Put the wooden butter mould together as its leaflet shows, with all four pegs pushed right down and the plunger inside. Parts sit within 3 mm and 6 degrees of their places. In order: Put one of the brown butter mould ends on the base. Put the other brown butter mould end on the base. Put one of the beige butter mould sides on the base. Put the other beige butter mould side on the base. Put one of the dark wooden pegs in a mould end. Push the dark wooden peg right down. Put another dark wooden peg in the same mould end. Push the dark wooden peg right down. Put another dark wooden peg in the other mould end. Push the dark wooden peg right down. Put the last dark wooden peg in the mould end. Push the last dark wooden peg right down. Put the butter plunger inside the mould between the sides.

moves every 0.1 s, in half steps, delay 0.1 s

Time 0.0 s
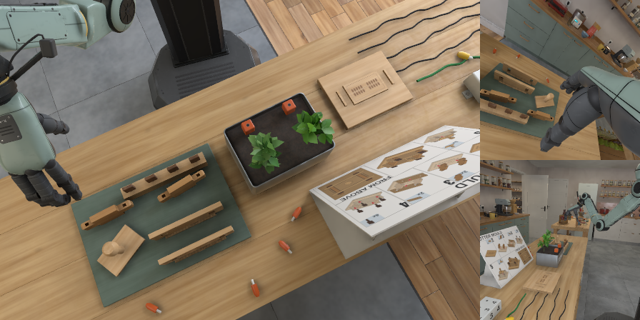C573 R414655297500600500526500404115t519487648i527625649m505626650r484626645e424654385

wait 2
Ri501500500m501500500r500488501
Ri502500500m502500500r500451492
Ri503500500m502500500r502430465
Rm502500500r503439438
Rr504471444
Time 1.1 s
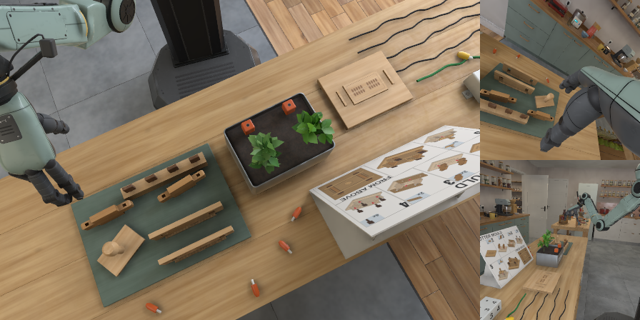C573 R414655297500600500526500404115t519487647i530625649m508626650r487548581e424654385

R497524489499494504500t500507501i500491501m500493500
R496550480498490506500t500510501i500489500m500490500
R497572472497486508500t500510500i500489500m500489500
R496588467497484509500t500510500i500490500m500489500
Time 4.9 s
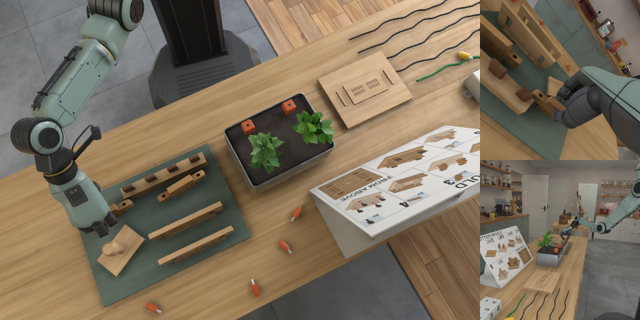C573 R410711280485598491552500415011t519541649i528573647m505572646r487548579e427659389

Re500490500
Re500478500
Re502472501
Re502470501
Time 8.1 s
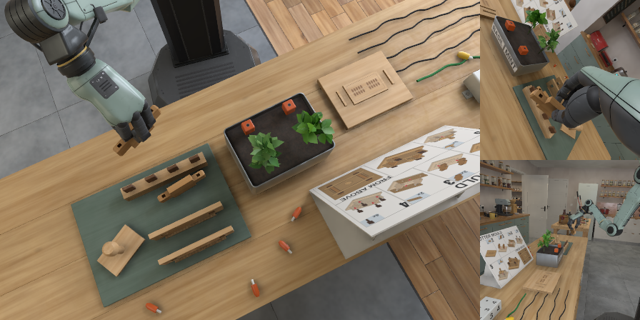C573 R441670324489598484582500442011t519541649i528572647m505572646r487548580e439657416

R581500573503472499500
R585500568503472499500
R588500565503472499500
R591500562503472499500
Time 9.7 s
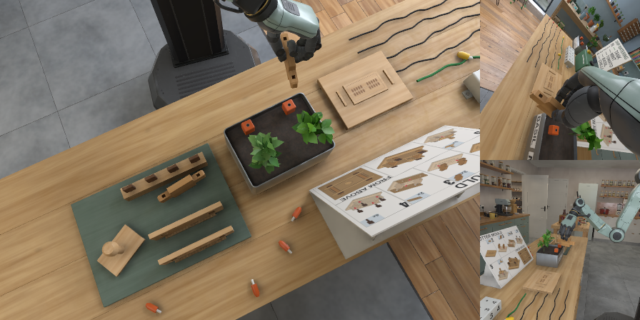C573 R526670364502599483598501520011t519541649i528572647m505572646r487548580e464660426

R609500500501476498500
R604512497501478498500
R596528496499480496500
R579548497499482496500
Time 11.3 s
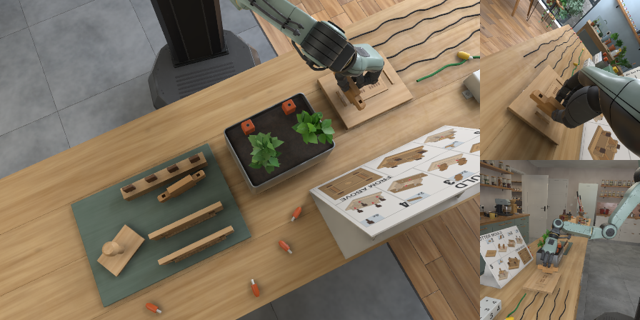C573 R566705363508598485588500548011t519541649i528572647m505572646r487548580e481653417

R503502499496502505500
R504502499496504505500
R504502499498502506500
R504504499498502506500
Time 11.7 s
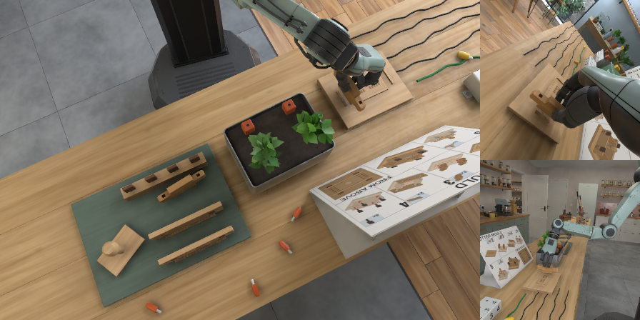C573 R567706363505598483588504547011t519541649i528572647m505572646r487548580e482653418

R503504499496502505500
R502508501498502506500
R502510501499502504500
R500510500
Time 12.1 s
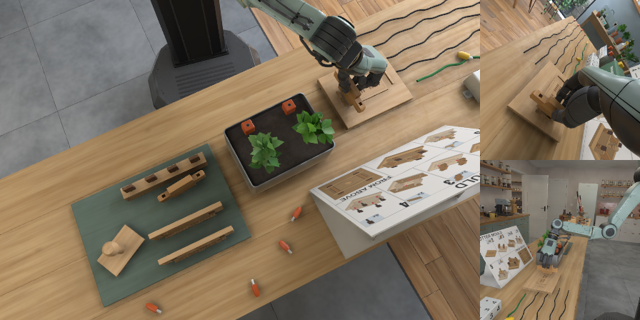C573 R567707362500598481589508546011t519541649i528572647m505572646r487548580e484652417

R498510499
hold
R500502500
hold
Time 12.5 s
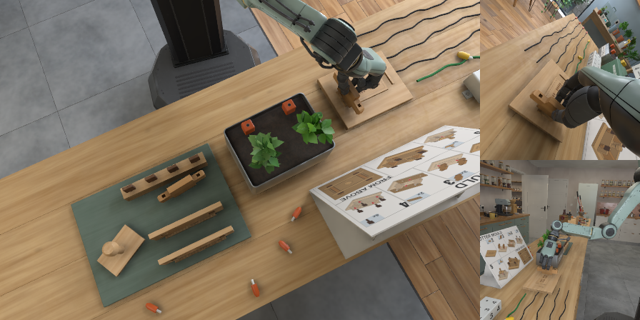C573 R567709362500598481589509545011t519541649i528572647m505572646r487548580e484652417

hold
Rt500507498i500497499m500497499
Rt500502500i500499500m500499500
Rt500499500i500501500m500501500
hold
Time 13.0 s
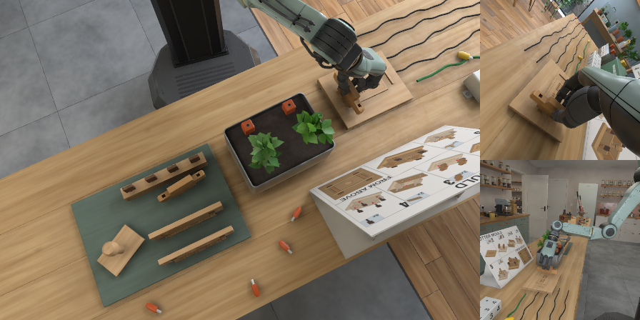C573 R567709362500598481589509545012t519541649i528573647m505572646r487548580e484652417

Rt500499500i500501500m500501500
Ri500501500m500501500
Rt500497500i500503500m500503500
Rt500492499i500508501m500508501
Rt500491499i501510502m502509502
Ri502508502m502507503
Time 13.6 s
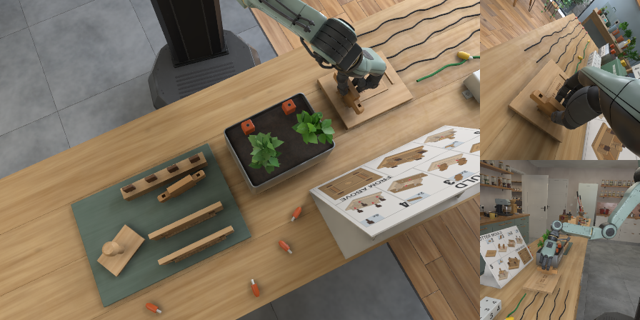C573 R567709362500598481589509545021t519537649i528577647m505576647r487548580e484652417

R500496500m502503502
R500474500m502501501
R496450501i500500501
R482432498500506500500i500499500
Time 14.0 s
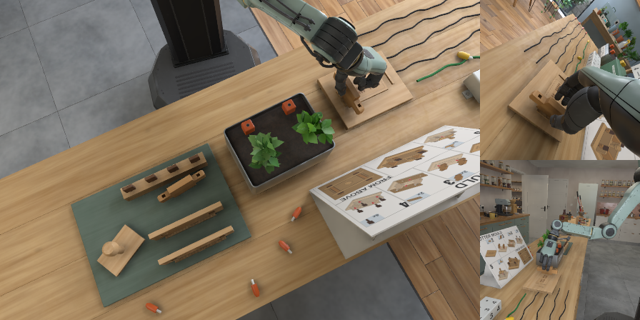C573 R567707362500598481589509545034t519530648i530585649m507583649r487548580e484652417

R461424496502512501500i500498500
R435430491504518501500
R417440489504524499500
R404454489504528499500
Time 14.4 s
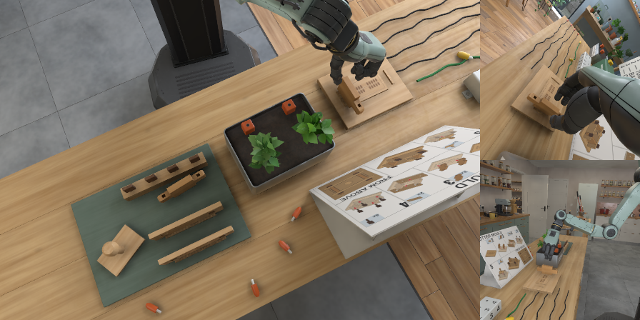C573 R559691362499598482592508538034t519530648i530583650m508583649r487548580e480654419

R401462488506530502500
R400466484506530502500
R399468481504530501500
R397472479504530501500
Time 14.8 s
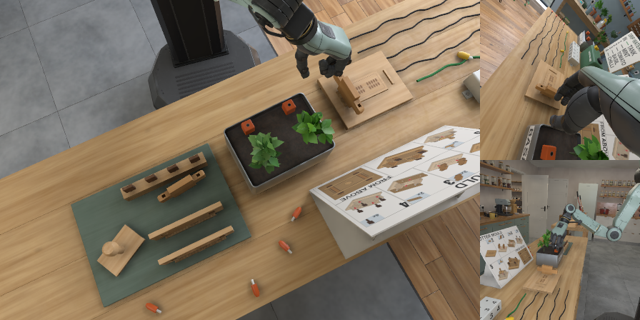C573 R537682359497599485598506517034t519530648i530583650m508583649r487548580e469658423

R398476477506530500500
R397478472506532500500
R399482467504532501500
R401488461504532501500
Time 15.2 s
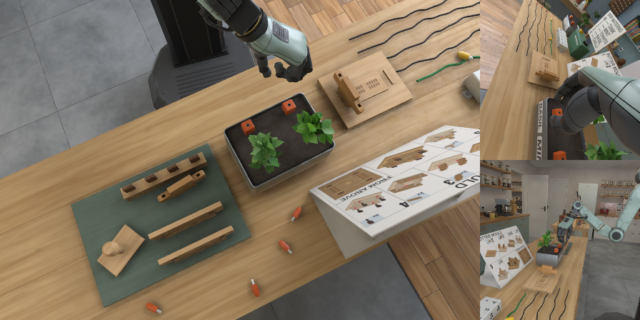C573 R515676355495599490600504494034t519530648i530583650m508583649r487548580e460661426

R401496455504532499500
R404506447504532499500
R410512441503530499500
R417518432503530499500
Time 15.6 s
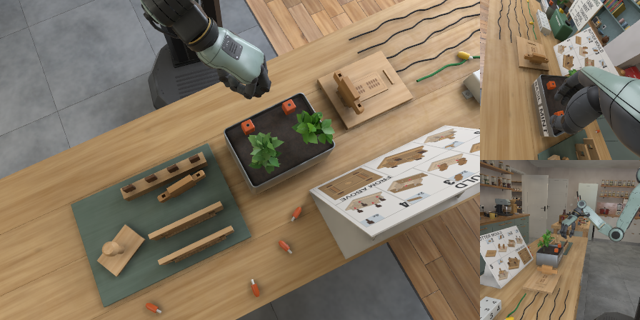C573 R493675345495600494595503470034t519530648i530583650m508583649r487548580e454661425

R421524426503532499500
R428528424501532498500
R432532420501532498500
R437536416501532498500
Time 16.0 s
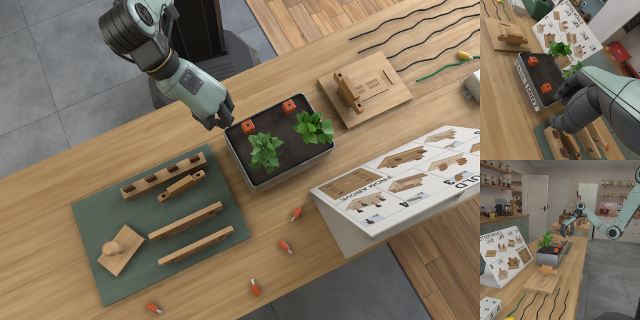C573 R476680330496600498586502449034t519530648i530583650m508583649r487548580e450659420

R442538415501530498500
R446540415499530497500
R450542416498528499500
R456548422498526499500
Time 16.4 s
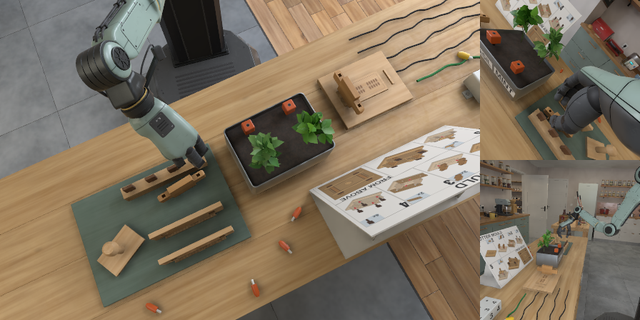C573 R463688312499600501572501430034t519530648i530583650m508583649r487548580e446655411

R461552432498524499500
R473552453498516499500
R487546477496508499500
R495528490496504501500
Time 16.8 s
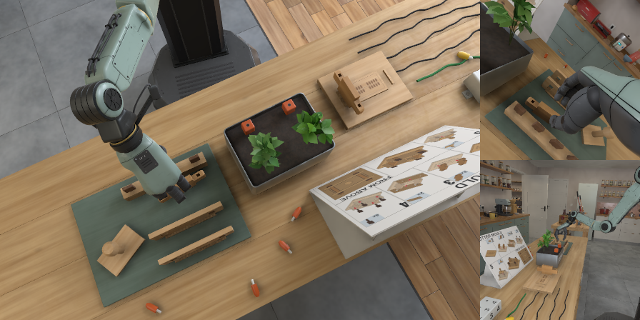C573 R455699298500600502559501420034t519530648i530583650m508583649r487548580e443651403

hold
hold
hold
R500520500
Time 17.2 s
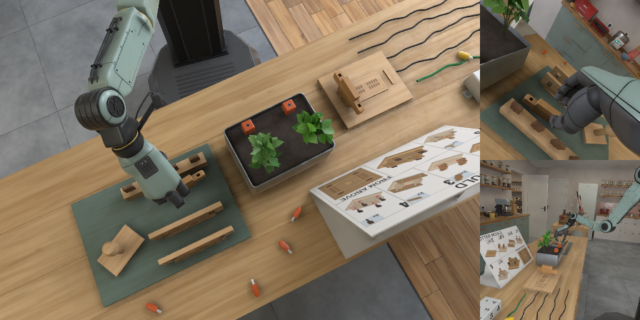C573 R454702296500600500558500419034t519530648i530583650m508583649r487548580e443651403

R500538500
R500536500
R500524500
R500514500
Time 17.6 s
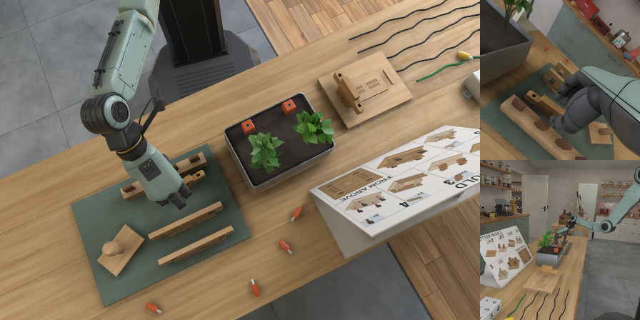C573 R454708296500600500558500419034t519530648i530583650m508583649r487548580e443651403

hold
hold
hold
Rt501503500i498498500m499498500
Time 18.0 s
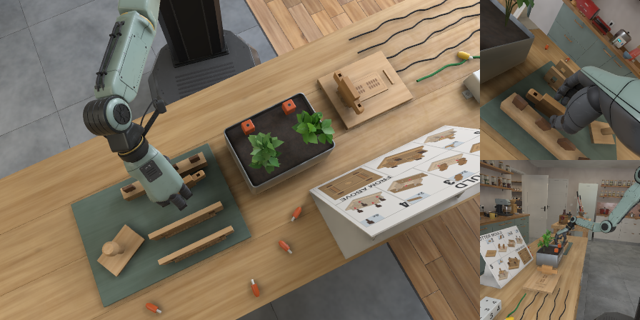C573 R454710296500600500558500419034t519530648i530583650m508583649r487548580e443652403

Rt500504501i498497500m499495499
Rt500506500i499495499m499495498
Rt501507499i500495499m499495498
Rt501508499i500495499m499495498
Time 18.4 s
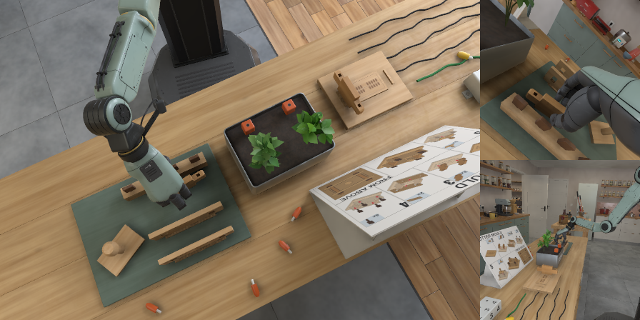C573 R454710296500600500558500419027t519533649i529580649m507579648r487548580e443652403

Rt501507499i499495499m499495498
Rt501506500i499495499m499495498
Rt501506499i500495498m499495498
Rt500508499i500495499m499495498
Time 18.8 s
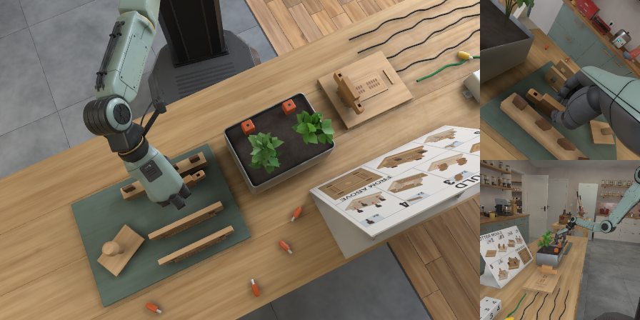C573 R454710296500600500558500419014t520541648i528574648m506573646r487548580e443652403

Rt500509498i500495499
Rt499509498m500495498
Rt499510497
R500496500
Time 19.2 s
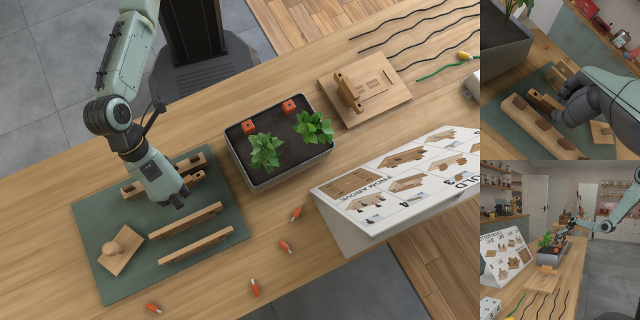C573 R454710296500600500558500419011t520542648i528573648m505572646r487548580e443652403

R500472500
R503444505
R510418516500496500500
R518406529500492500500
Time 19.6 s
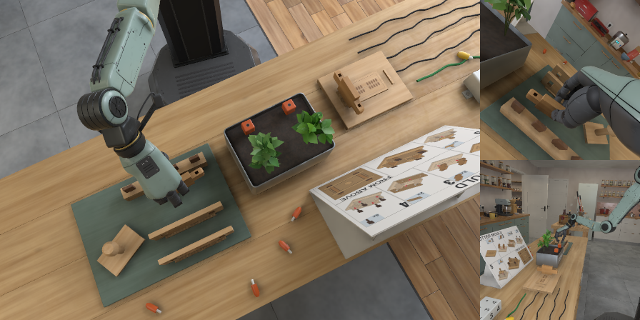C573 R454702297500600500558500419011t520542648i528573648m505572646r487548580e443652404

R529410545503488499500
R539424561503484499500
R546440572502480501500
R551456582502476501500
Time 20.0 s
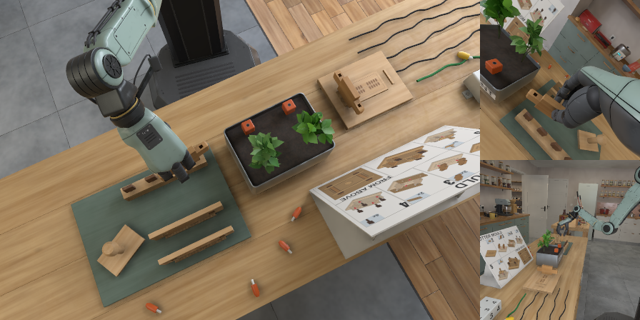C573 R461683308500600499566499425011t520542648i528573648m505572646r487548580e445654408

R555466588503474499500
R559472589504474499500
R562476588504474499500
R567476585503472499500
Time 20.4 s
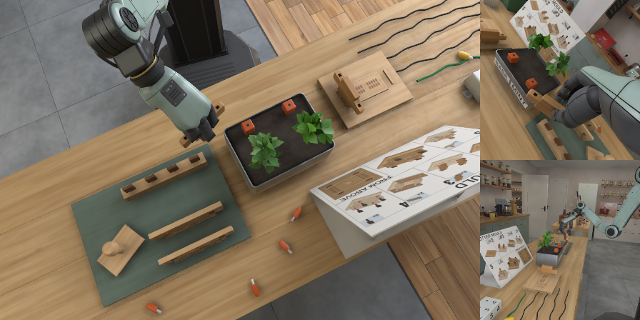C573 R474675327499600499579500439011t520542648i528573648m505572646r487548580e448658417

R570478582503472499500
R572482581503472499500
R577486578503472499500
R582488571503472499500
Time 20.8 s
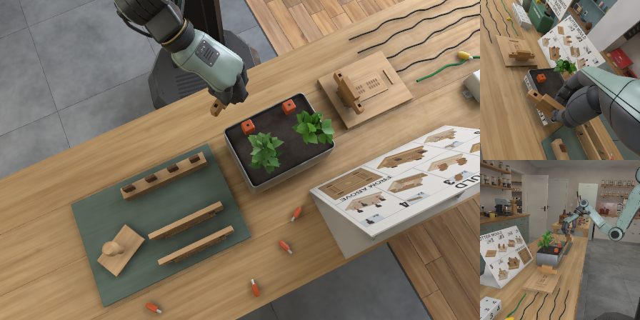C573 R489671345500600499590500456011t520542648i528573648m505572646r487548580e452661425

R587492567503470499500
R592496560503470499500
R597502551503472499500
R602506542503472499500
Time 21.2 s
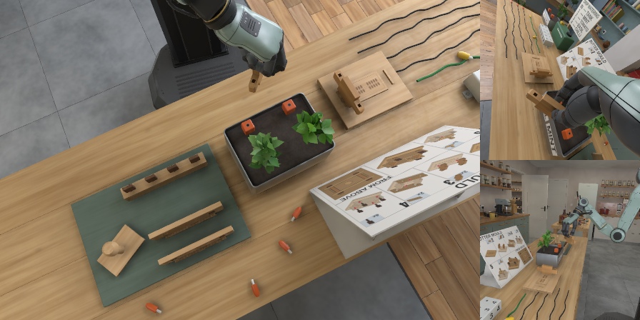C573 R509669359499600499597501477011t520542648i528573648m505572646r487548580e457661428

R605512533503472499500
R605518526501474498500
R604524524501474498500
R604526522501474498500
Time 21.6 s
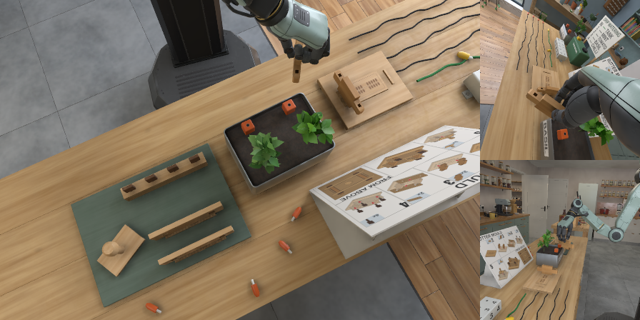C573 R531672365499600500600501497011t520542648i528573648m505572646r487548580e465660426

R605528520501476496500
R604532517501476496500
R602536515499476497500
R602538515499476497500
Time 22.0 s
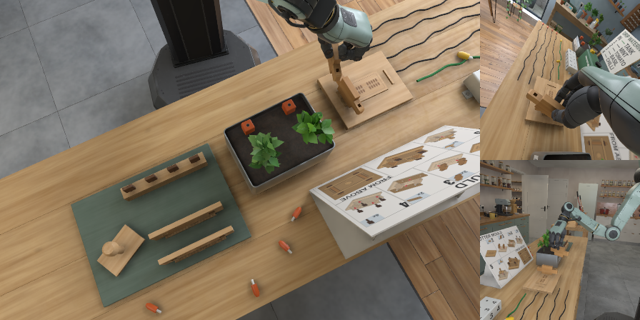C573 R554679369499600500599501516011t520542648i528573648m505572646r487548580e475656421

R601540514499476497500
R599542512499476497500
R592542509501478498500
R584540507501482498500
